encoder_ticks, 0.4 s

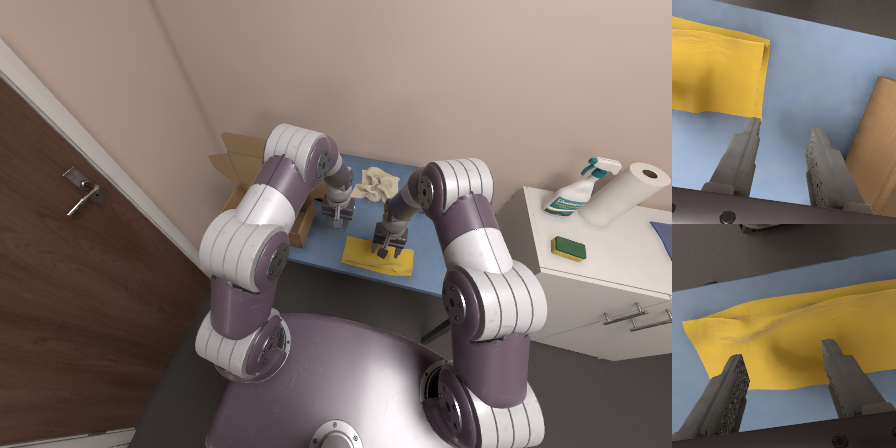R joints -21 45 21 90 0 24 21, 447 -42 884, 0 0 -100, 0 100 0, 64. L joints -8 33 33 81 -1 33 9, 481 128 930, 0 0 -100, 0 100 0, 41. Torso joints 771. Base. Camera 13 18 1635, 55 14 -82, 24 -97 0
1811,2555,2288,3072,2048,2326,2287,64,1952,2422,2422,2968,2042,2425,2147,41,771,0,0,2048

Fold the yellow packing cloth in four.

1797,2661,2275,2975,2048,2331,2300,61,1951,2421,2422,2968,2041,2425,2147,41,771,0,0,2048
